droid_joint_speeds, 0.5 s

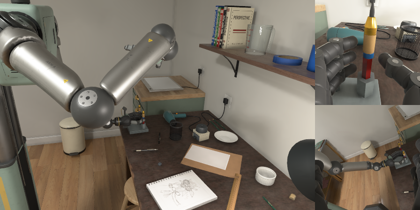R joints 52 45 -30 106 -68 35 170, 496 -57 1354, -12 96 -25, 92 1 -38, 126, tips 0 -75 145, 23 74 147, 0 74 147, -23 74 147. L joints 3 -1 40 47 -43 31 61, 568 364 853, 100 8 0, 8 -100 0, 31, tips 0 25 145, 23 -22 147, 0 -24 147, -23 -23 147. Torso joints 927. Base. Camera 313 -984 1520, 24 89 -38, 97 -25 3

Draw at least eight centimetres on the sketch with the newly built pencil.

[0.00, 0.00, 0.00, 0.00, 0.00, 0.00, 0.00, 0.00, 0.000, 0.000, 0.000, 0.000, 0.000, 0.000, 0.000, 0.000, 0.000, 0.000, 0.000, 0.000, 0.01, 0.01, -0.01, -0.04, 0.01, 0.02, -0.01, 0.76, 0.000, -0.003, 0.001, 0.000, 0.002, 0.000, 0.000, 0.003, -0.001, 0.000, 0.002, 0.000, 0.000, 0.000, 0.000, 0.000]
